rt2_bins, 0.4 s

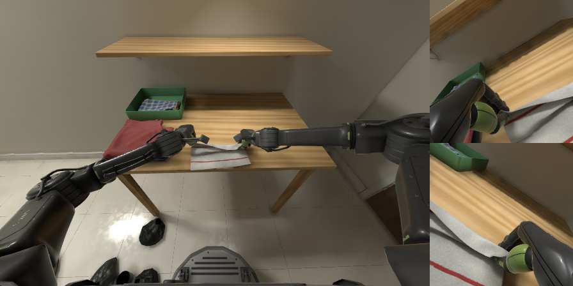R 569 -124 26, 11 18 -98, 99 10 13, 0, tips 14 42 124, 20 52 126, 2 47 125, -13 47 121, -27 49 109. L 556 94 75, 30 -15 -94, -95 -3 -30, 0, tips 16 -37 124, 21 -49 125, 4 -46 124, -13 -47 122, -28 -49 109. Base. Head 0 46. Camera 103 0 534, 70 0 -72, 0 -100 0

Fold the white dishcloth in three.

0 128 128 128 128 128 128 255 128 128 128 128 128 128 128 128 128 128 128 128 128 128 128 117 127 129 128 109 127 254 128 128 128 128 128 128 128 128 128 128 128 128 128 128 128 128 128 128 128 128
